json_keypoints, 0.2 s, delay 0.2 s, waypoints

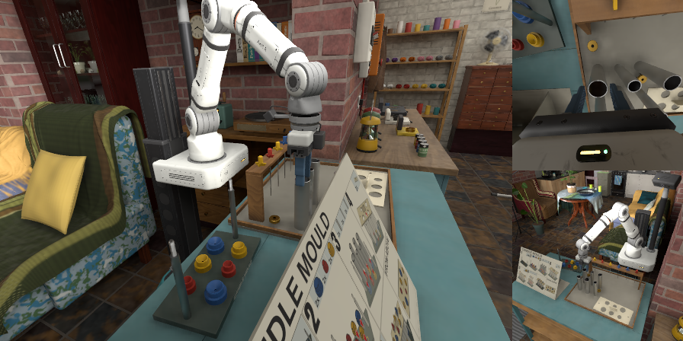R 539 -281 156, 0 0 -100, 2 100 0, 45. Base. Camera 667 -841 416, -38 84 -39, 92 40 -5
{"arm": {"points": [538.7, -281.3, 276.3, 538.0, -313.8, 156.3, 539.3, -248.4, 156.4]}, "base": [0.0, 0.0, 0.000]}

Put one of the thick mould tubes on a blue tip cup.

{"arm": {"points": [538.7, -281.9, 256.8, 538.0, -314.1, 136.7, 539.7, -248.7, 137.0]}, "base": [0.2, 0.0, 0.000]}
